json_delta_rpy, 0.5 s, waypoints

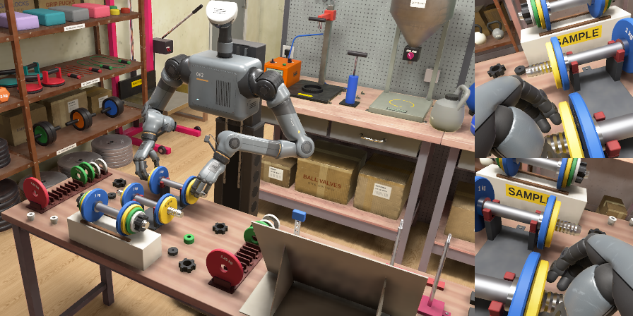R 435 -88 97, -1 39 -92, 99 -14 -7, 37, tips 16 20 123, 26 73 125, 6 74 125, -13 40 67. L 428 132 97, 0 -39 -92, -98 -18 7, 36, tips 16 -20 124, 26 -73 125, 6 -74 125, -13 -40 66. Base. Camera 1702 998 972, -79 -44 -43, -50 86 5

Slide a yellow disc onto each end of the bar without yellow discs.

{"right": {"position": {"x": -0.1, "y": 2.3, "z": 0.2}, "rotation": {"roll": 0.2, "pitch": 0.2, "yaw": 0.5}, "grip": 0.32, "thumb": {"thumb_x": 1.2, "thumb_y": 5.0, "thumb_z": 0.7}, "index": {"index_x": 0.0, "index_y": -3.6, "index_z": 0.1}, "middle": {"middle_x": 0.0, "middle_y": -3.0, "middle_z": 0.0}, "ring": {"ring_x": 0.0, "ring_y": 0.0, "ring_z": 0.1}}, "left": {"position": {"x": -0.3, "y": -3.4, "z": 0.9}, "rotation": {"roll": -0.1, "pitch": -0.1, "yaw": -0.3}, "grip": 0.34, "thumb": {"thumb_x": 1.1, "thumb_y": -3.1, "thumb_z": 0.0}, "index": {"index_x": 0.0, "index_y": 2.7, "index_z": 0.0}, "middle": {"middle_x": 0.0, "middle_y": 3.0, "middle_z": 0.0}, "ring": {"ring_x": -0.2, "ring_y": -0.4, "ring_z": -0.3}}}
